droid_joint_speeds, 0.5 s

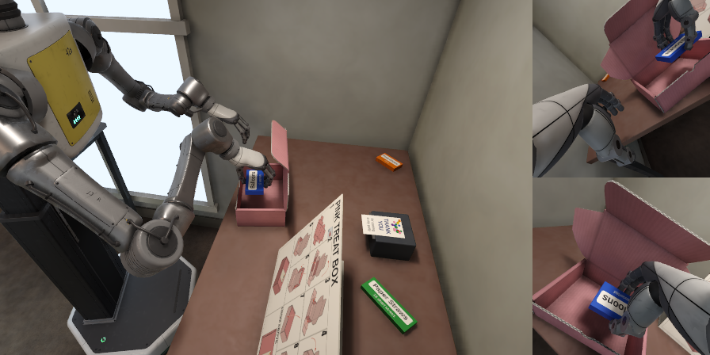R joints 39 26 -64 114 9 -91 84, 569 -10 903, 2 12 -99, 100 -7 2, 53, tips 13 16 134, 25 85 135, 7 86 135, -11 86 131. L joints 2 41 -32 134 9 -71 38, 497 235 898, 14 -3 -99, -96 23 -14, 77, tips 11 -4 134, 25 -98 136, 7 -98 135, -11 -98 132. Torso joints 797. Base. Camera 553 -761 1551, 5 76 -65, 100 -8 -1

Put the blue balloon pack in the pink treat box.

[0.02, -0.09, -0.03, -0.12, -0.03, 0.04, 0.00, 0.63, 0.000, 0.000, 0.000, 0.000, 0.000, 0.000, 0.000, 0.000, 0.000, 0.000, 0.000, 0.000, 0.00, 0.00, 0.00, 0.00, 0.00, 0.00, 0.00, 0.26, 0.000, 0.000, 0.000, 0.000, 0.000, 0.000, 0.000, 0.000, 0.000, 0.000, 0.000, 0.000, 0.000, 0.000, 0.000, 0.000]
